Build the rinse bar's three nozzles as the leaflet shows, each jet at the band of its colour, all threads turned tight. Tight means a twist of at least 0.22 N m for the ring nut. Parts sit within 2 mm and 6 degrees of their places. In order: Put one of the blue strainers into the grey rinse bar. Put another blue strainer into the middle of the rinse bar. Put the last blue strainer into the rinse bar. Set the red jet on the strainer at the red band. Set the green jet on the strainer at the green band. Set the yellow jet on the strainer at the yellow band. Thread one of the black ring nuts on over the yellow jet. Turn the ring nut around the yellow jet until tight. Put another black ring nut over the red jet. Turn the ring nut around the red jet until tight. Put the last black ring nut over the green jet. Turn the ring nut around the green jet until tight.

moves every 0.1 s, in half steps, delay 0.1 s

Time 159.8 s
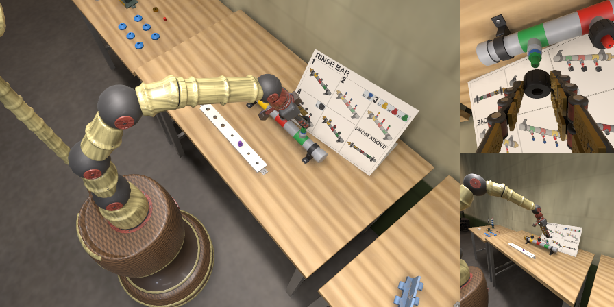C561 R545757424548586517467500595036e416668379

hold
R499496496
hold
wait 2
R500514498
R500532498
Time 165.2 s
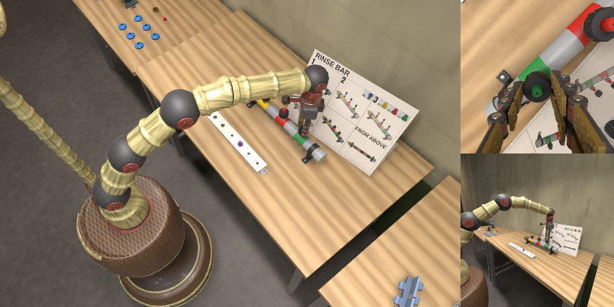C561 R547773424500600500520500598036e448688390

R498500500500614500500
R498500500500614500500
R498500500500614500500
R498500502500614500500
R498500502500614500500
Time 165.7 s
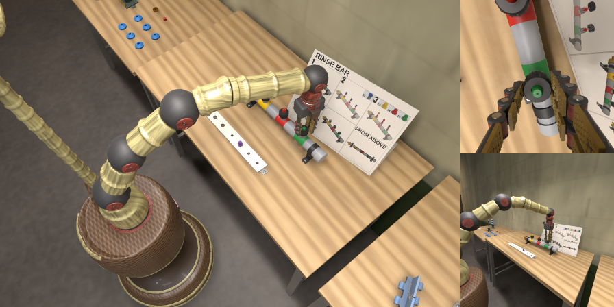C561 R547773424500600500598500522036e448688390

R500500502500614500500
R500498502500614500500
R500498502500614500500
R500498502502614500500
R502498502502590500514
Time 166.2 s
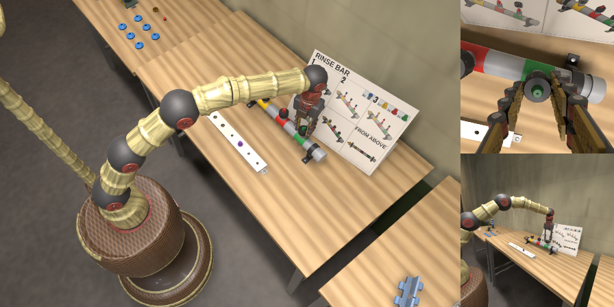C561 R547773424500600500568500427036e448688390

R502498502500546500500
hold
R502498500502500500500
hold
hold
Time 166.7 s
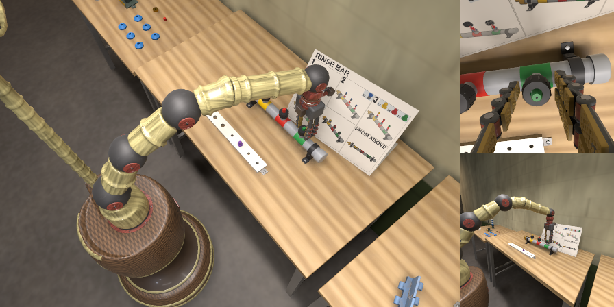C561 R548774424500600500552500415050e449688390

R496494501500474500500
R496496501500430500500
R498498500500398500500
R498496500500388500500
R498496500500386500500
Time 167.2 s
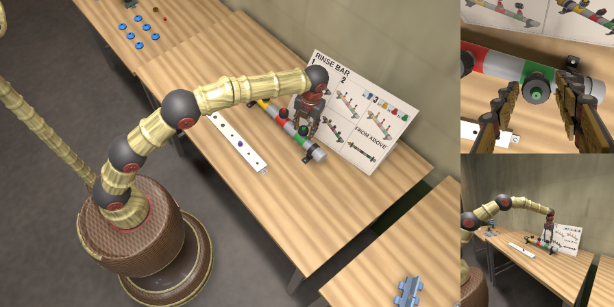C561 R547773424500600500588500453050e449688390

R496496499500386500500
R496496499500386500500
R498496498502386500500
R498496500502386500500
R498496500500386500500
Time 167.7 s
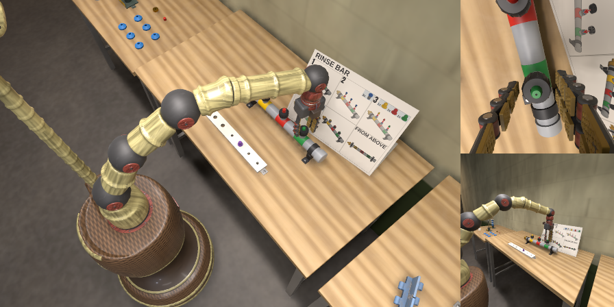C561 R547773424500600500579500561050e449688390

R496496501500386498500
R498496498500386498500
R498496498500386500500
R498496498500386500500
R498498500500386500500
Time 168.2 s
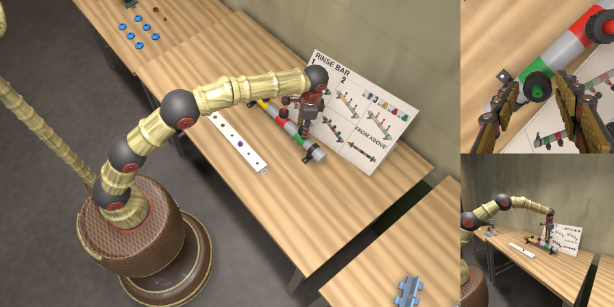C561 R547773424500600500487500599050e448688390

R496496501500386500500
R496496501500386498500
R498496500500386498500
R498496498500386500500
R498496498500386500500
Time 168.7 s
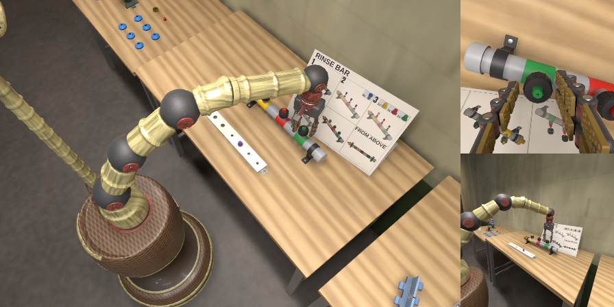C561 R547773424500600500412500548050e448688390

R498496500500386500500
R496496501500386498500
R496496501500386498500
R498496498500388500500
R498496498500388500500
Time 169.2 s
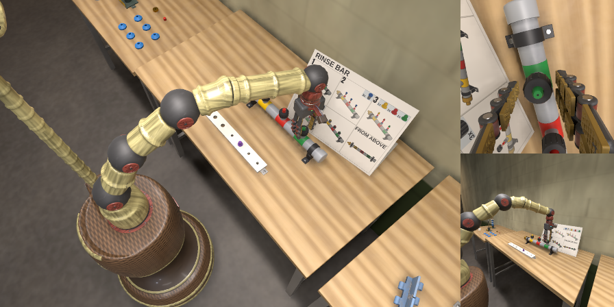C561 R547773424500600500420500440050e448688390

R498498500500386500500
R496496501500386500500
R498494500500386500500
R498496498500410498500
R498496498500454498500
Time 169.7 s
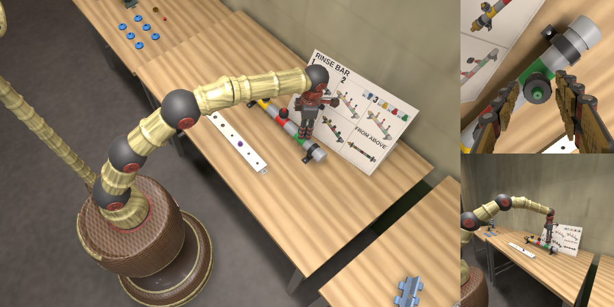C561 R548773424500600500500500400050e449688390

R496496499500488500500
hold
R498498500
R498496500500502500475
hold
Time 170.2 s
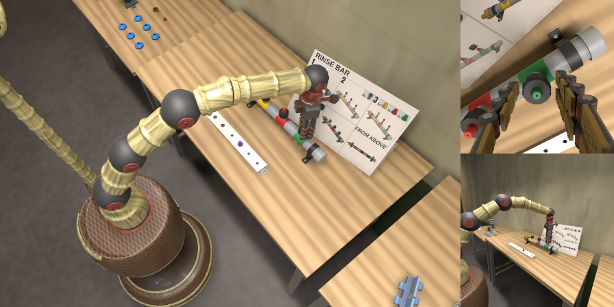C561 R547773424500600500511500401050e448688390

hold
hold
hold
hold
hold
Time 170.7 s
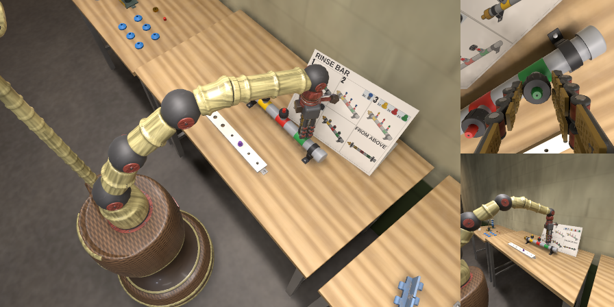C561 R547773424500600500511500401037e448688390

hold
hold
hold
hold
hold
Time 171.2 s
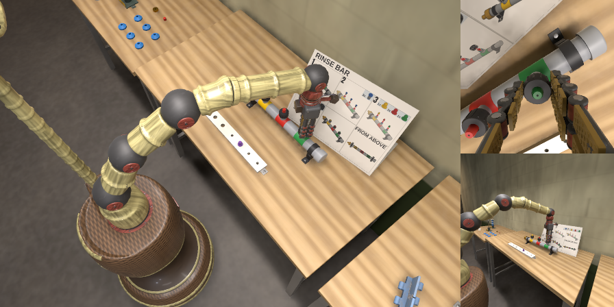C561 R547773424500600500511500401036e448688390

R498498498500524500500
R498498498500568500500
R498498498500602500500
R496498499500612500500
R496498501500614500500
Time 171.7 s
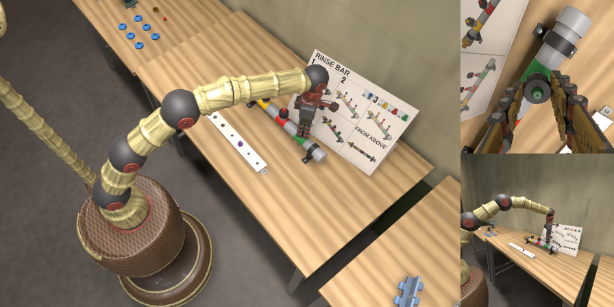C561 R547773424500600500459500409036e449688390

R496498501500614500500
R496498501500614500500
R498498500500614500500
R498498500500614500500
R498498500500614500500
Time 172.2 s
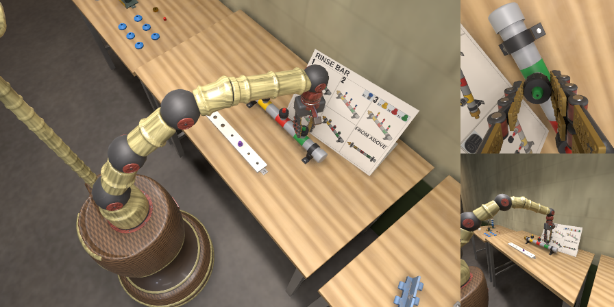C561 R547773424500600500400500500036e448688390

R498498502500614500500
R498498502500614500500
R498498502500614500500
R500498502500614500500
R500498502500614500500
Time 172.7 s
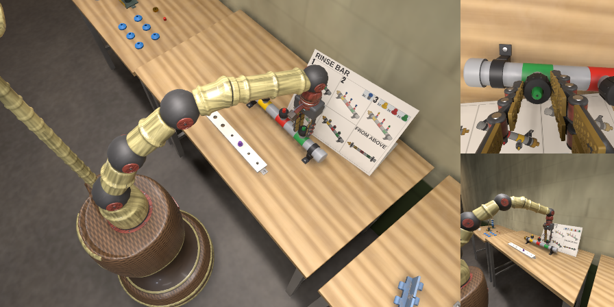C561 R547773424500600500441500580036e448688390

R500498500500616500500
R500498500500616500500
R500498500500614500500
R500498500500614500500
R500498500500614500500
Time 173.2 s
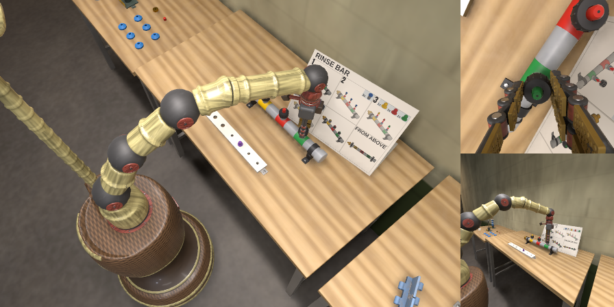C561 R547773424500600500549500587036e448688390

R500498498500614500500
R500498498500614500500
R500498498500614500500
R500498498500614500500
R500496498500614500500
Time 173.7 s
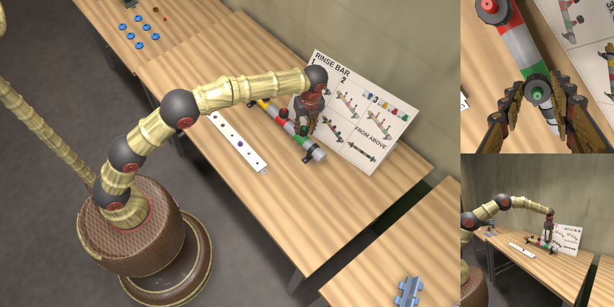C561 R547773424500600500599500512036e448688390

R499496496500614500500
R497496497500614500500
R497496497500614500500
R497496497500590500514
R498496498500546500500
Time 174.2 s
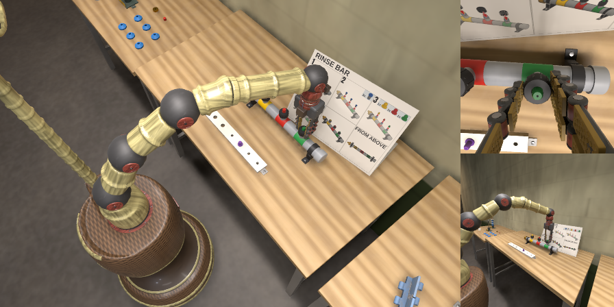C561 R547773424500600500557500418036e448687390

hold
hold
hold
hold
R496498501500474500500
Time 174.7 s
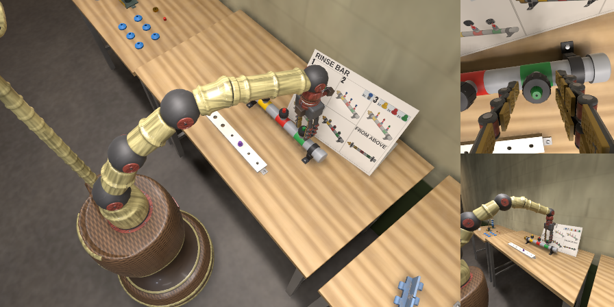C561 R547773424500600500552500415050e448688390

R496496499500430500500
R498496498500398500500
R498496498500388500500
R498498500500386500500
R498496500500386500500
